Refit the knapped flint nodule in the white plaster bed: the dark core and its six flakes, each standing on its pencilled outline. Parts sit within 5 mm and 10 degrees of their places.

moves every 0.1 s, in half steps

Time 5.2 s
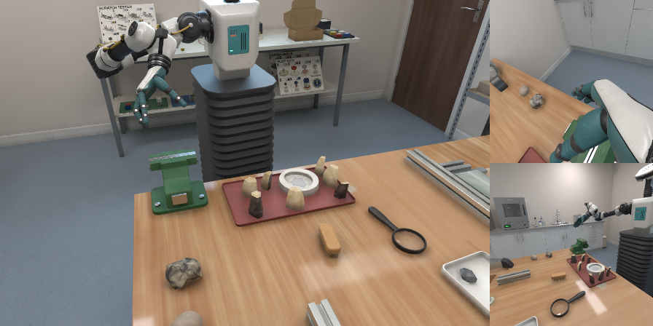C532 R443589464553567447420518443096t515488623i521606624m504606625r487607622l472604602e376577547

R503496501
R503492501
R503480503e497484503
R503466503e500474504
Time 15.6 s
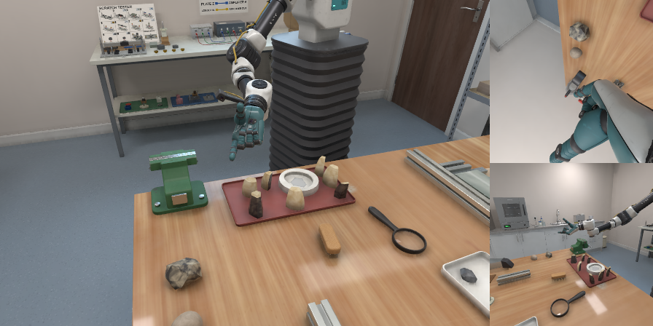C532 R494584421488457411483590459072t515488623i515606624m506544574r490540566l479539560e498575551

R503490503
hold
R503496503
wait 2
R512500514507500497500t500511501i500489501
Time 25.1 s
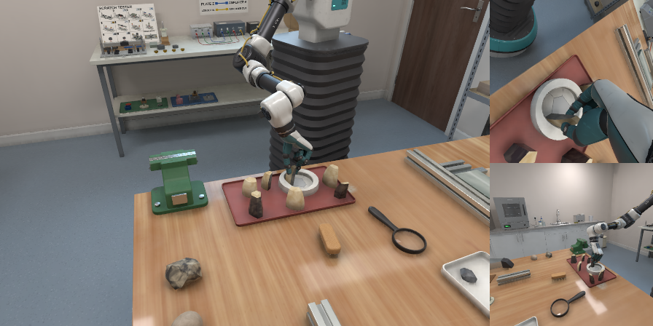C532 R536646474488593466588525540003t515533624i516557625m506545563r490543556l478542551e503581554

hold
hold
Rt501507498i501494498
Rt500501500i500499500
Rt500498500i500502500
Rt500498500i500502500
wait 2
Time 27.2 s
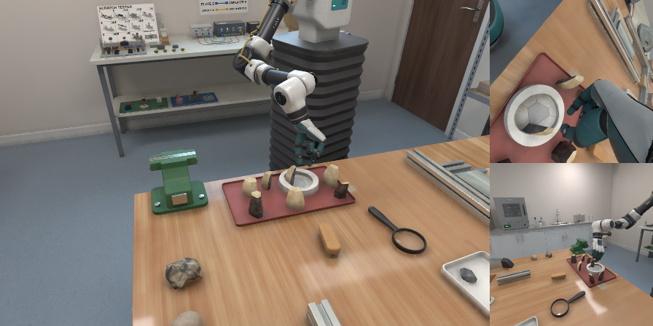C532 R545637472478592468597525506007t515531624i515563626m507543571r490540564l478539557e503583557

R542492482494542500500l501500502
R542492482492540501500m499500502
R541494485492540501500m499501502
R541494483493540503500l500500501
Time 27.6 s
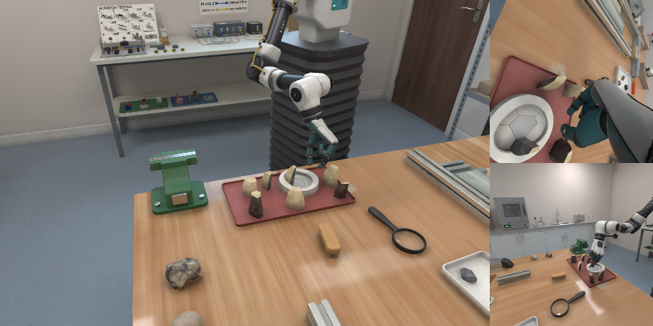C532 R553636469469591471594525478007t515531624i515563626m506543574r490540566l479539559e515590558

R541496485494542502500m500501501
R542496482494542502500
R541496483493540503500
R542496482493540505500
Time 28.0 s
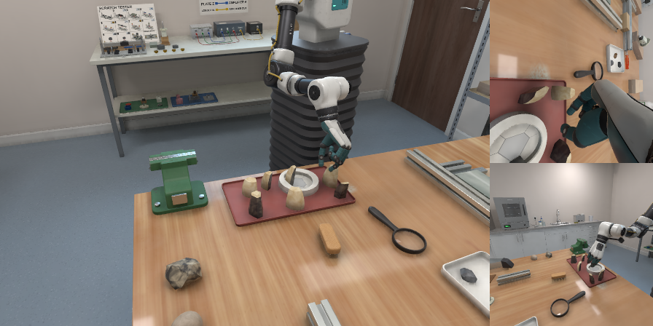C532 R561635465460589478583525451008t515531624i515563626m506544574r490540566l479539560e530595559

R541496483493540505500
R541496483495542504500
R539498484493542505500
R541498483494542507500
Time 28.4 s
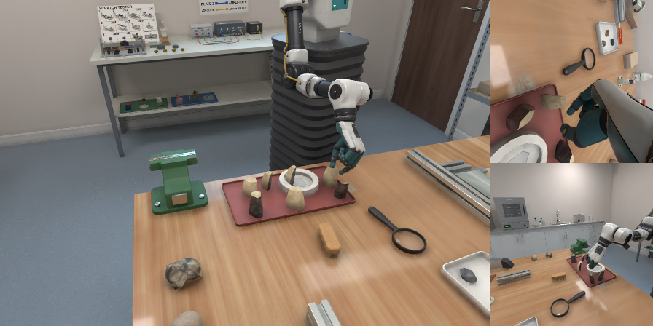C532 R568635461453587488565525428008t515531624i515563626m506544574r490540566l479539560e547595557

R541498483496540506500
R540498481496540506500
R536500483496540506500
R535500485496538506500
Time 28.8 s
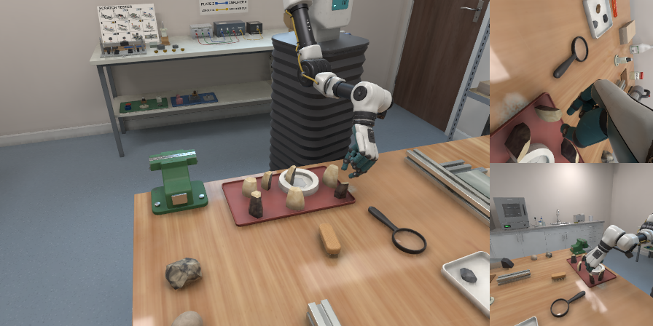C532 R576636458448585501541526413008t515531624i515563626m506544574r490540566l479539560e561591553

R531500487495532504500
R522504491497526503500
R515508494497520503500
R506508498499512503500
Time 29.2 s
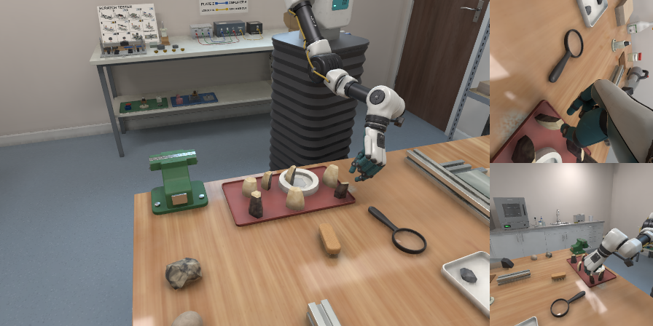C532 R580638456446584508525525406008t515531624i515563626m506544574r490540566l479539560e569585548

R503504501
hold
hold
R497504503t500494501i500507500
R491512504
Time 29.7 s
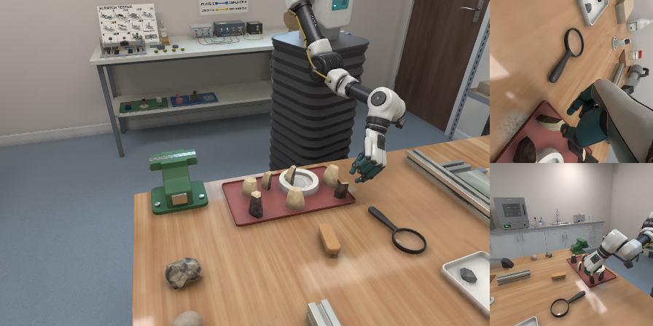C532 R580638456446584509524525406009t515529624i516564626m506544575r490540566l479539560e570585547

R487516505500498500500t500494500
R485518506
R481526506498498501500
R476532506
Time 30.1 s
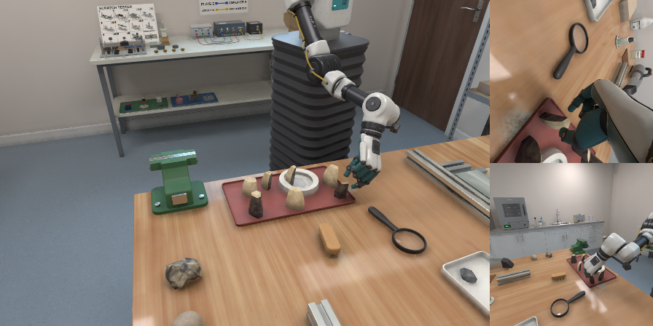C532 R577643456446584508525525407018t515524624i516569626m506544575r490540566l479539560e567586548

R479530507
R485522506
R492512506
hold
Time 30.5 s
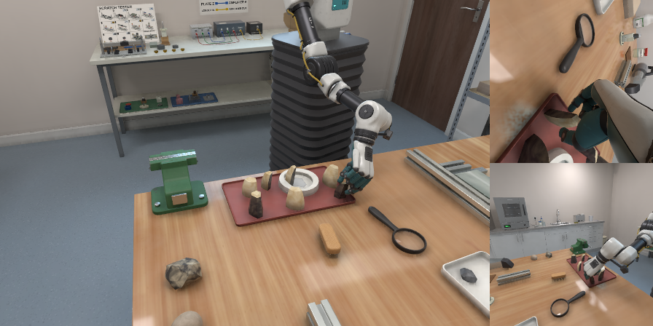C532 R573649457446584508525525406018t515524624i516569626m506544575r490540566l479539560e565587549

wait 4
R501494502
hold
hold
hold
Rt500505500i499495500
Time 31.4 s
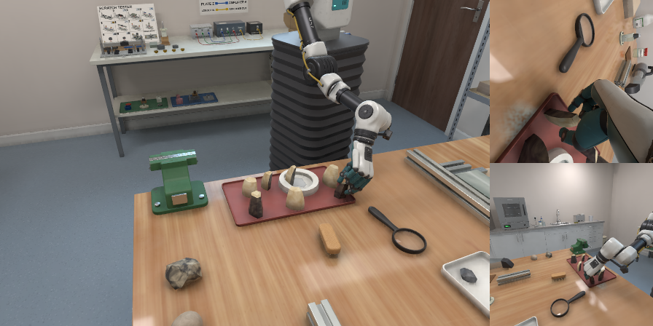C532 R573648457446584508525525406018t515524624i516569626m506544575r490540566l479539560e565587549

hold
Rt500505500i500494500
Rt500504500i501494500
Rt500504500i501494500
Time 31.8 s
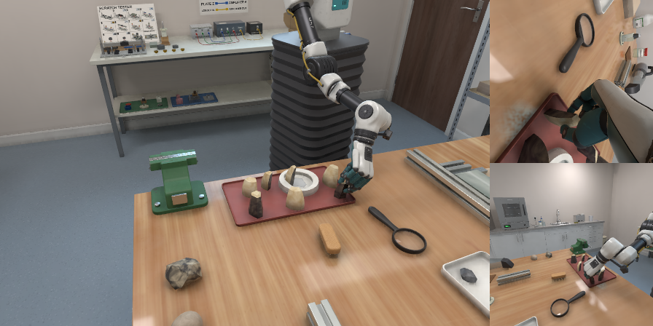C532 R573648457446584508525525406010t515529624i515564626m506544575r490540566l479539560e565587549

Ri500494500
Rt500499500i500498499
Rt501505499i501493498m500500499r500501500l500500499
Rt501511497i502489496m500500497r500501498l500500497
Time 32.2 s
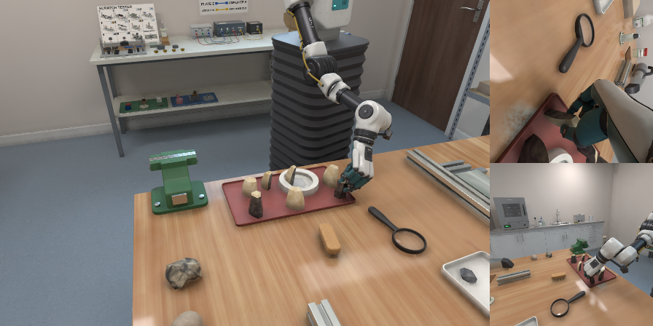C532 R573648457446584508525525406007t515529624i516559626m506544574r490540566l479539559e565587549

Rt501516495i502486495r500500497l501500497
Rm500500497r500500497
R499492503i502486495m500500497r500500497l501501498
R499486503m500500497r500500497l500500498
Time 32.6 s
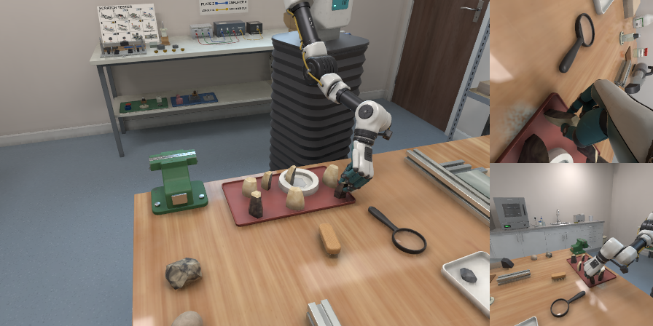C532 R573648457446584508525525406005t515531624i516559625m506544571r490540563l479539556e565587549

R498476505m500500497l500500498
R493468509500504500500m500500497r500500497l500500498
R477464518500510500500
R460464530500518500500m500500497r500501497l500501498
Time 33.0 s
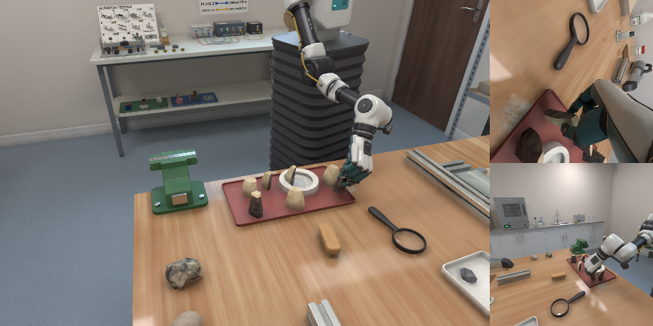C532 R571643459446584509523525406005t515531624i516559625m506544567r491540559l479540553e563589551

R444466543500526500500
R435468551500534500500m500500497r499501498l500501498
R426474557502538499500
R423478558503538501500
